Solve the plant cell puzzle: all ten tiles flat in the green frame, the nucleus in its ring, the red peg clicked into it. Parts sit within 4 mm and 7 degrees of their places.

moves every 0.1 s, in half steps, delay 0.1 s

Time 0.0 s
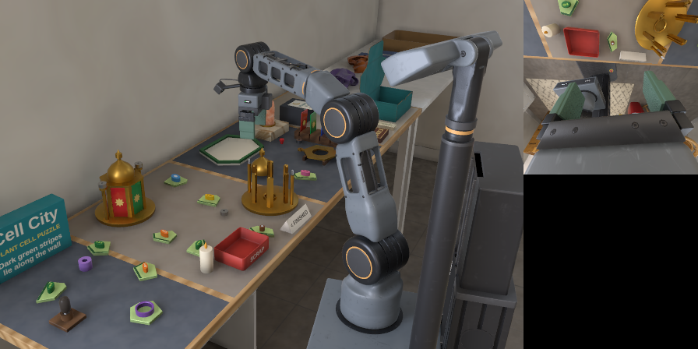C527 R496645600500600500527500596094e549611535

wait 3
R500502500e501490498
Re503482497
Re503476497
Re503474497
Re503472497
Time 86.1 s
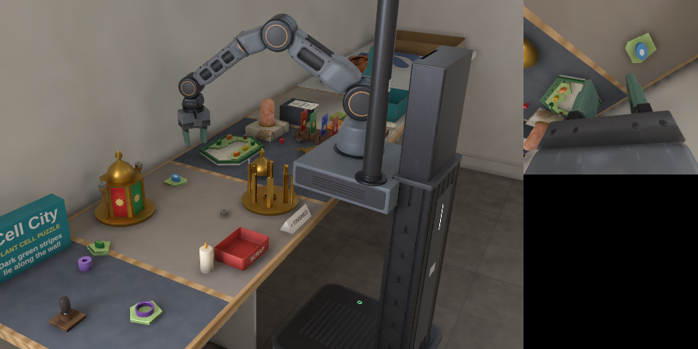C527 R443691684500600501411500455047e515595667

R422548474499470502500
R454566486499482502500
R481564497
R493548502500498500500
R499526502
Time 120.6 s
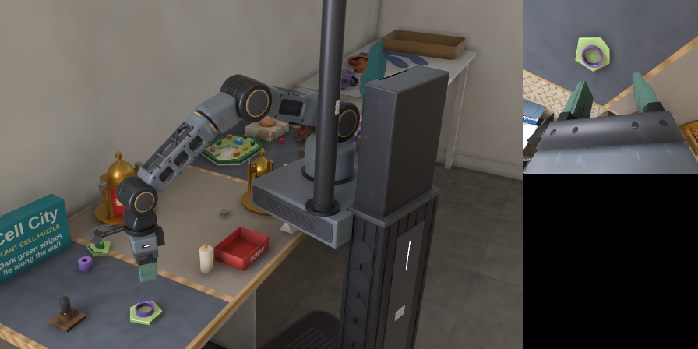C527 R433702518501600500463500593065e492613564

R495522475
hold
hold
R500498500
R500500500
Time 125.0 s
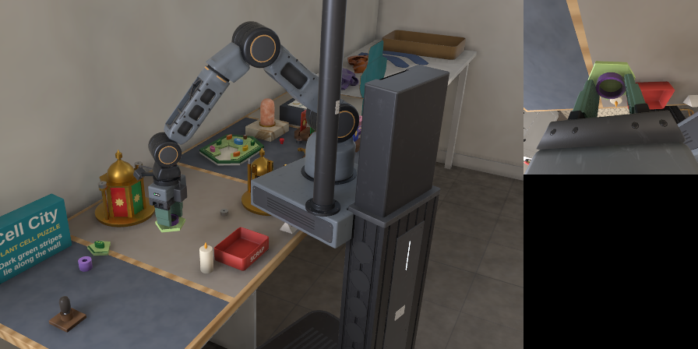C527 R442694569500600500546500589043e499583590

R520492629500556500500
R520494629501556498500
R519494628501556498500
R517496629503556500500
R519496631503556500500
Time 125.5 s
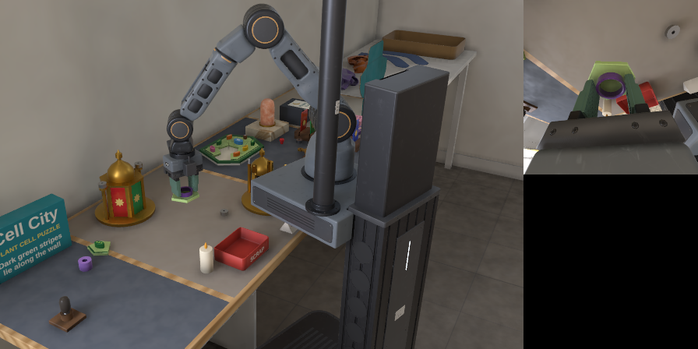C527 R448691603500600499584500555043e503577607

R520498629500556500500
R520500629500556500500
R520502629501556498500
R520502629503556500500
R519502631503556500500
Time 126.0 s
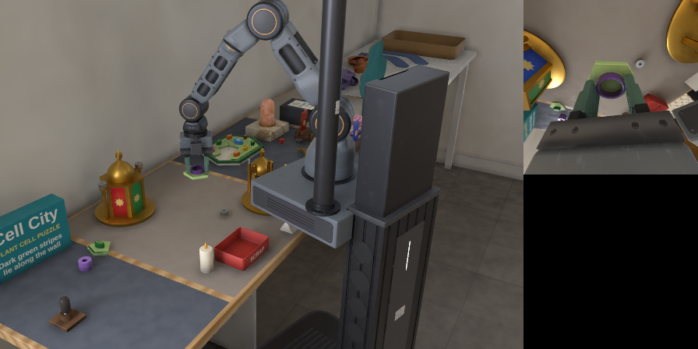C527 R454691637500600499600500506043e506576622

R519504631500556500500
R519506631500556500500
R520508629503556500500
R520510629501556498500
R519510631501556498500
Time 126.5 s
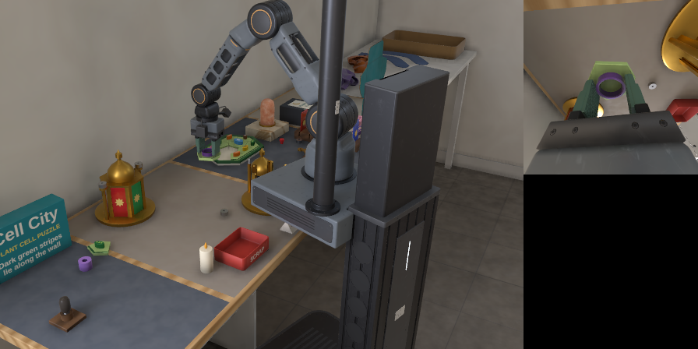C527 R460692671500600500590500456043e508580638

R519512631500556500500
R520514629502556501500
R520518629503556500500
R520520629501554498500
R520524629500554500500
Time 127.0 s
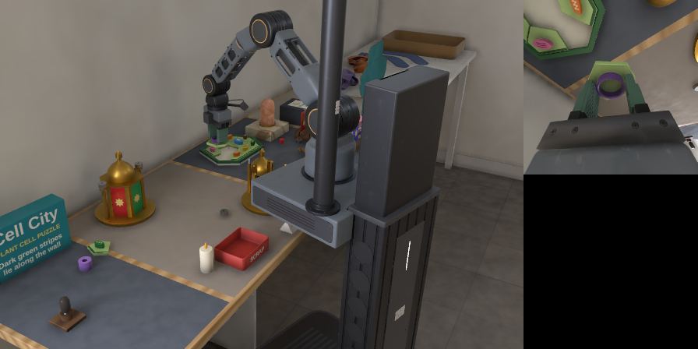C527 R465695705500600500557500418043e509591656

R520532626502554501500
R518540619503552500500
R514552597501542498500
R510562567500530500500
R505560534502516501500
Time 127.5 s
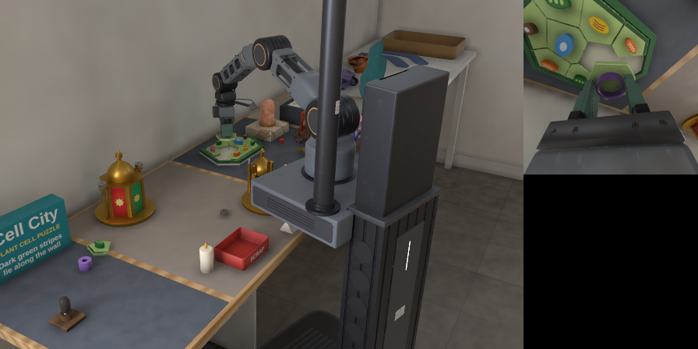C527 R470704735500600499514499401043e510614673

R501550511
R499528502
R497510500
hold
R500500500
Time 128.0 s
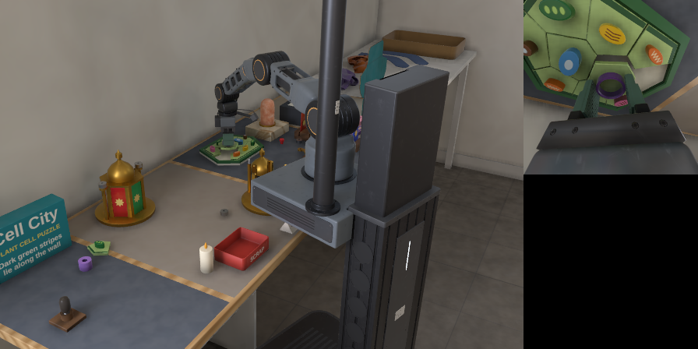C527 R471714740500600500507500400043e510624676

R502502501
R503504500
R503508497
R503510497
R501512498
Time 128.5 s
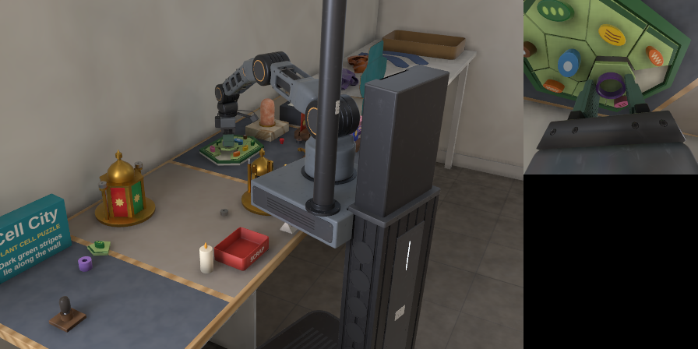C527 R471715740500600500507500400043e510624676

R500512500
R500512500
R500510500
R500508503
R500508503
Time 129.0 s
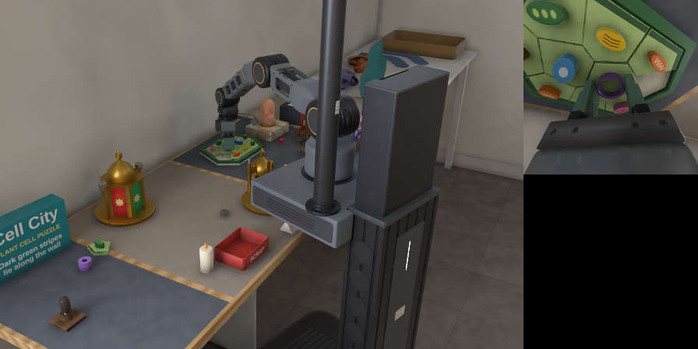C527 R471719739500600500507500400043e509627676

R500508500
hold
hold
R500502500500500500520
R500500500
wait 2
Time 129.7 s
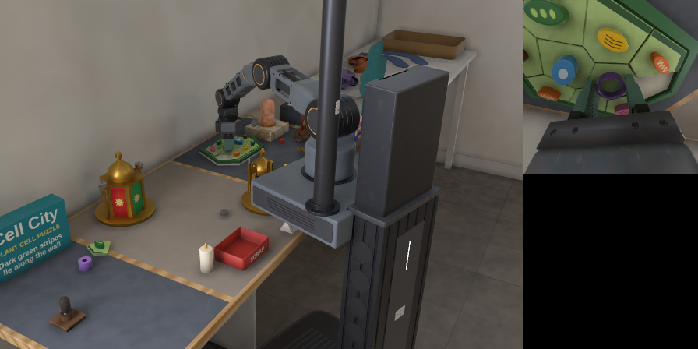C527 R471719740500600500507500400043e509627676

hold
hold
hold
hold
R500474500
R498446496500496500500
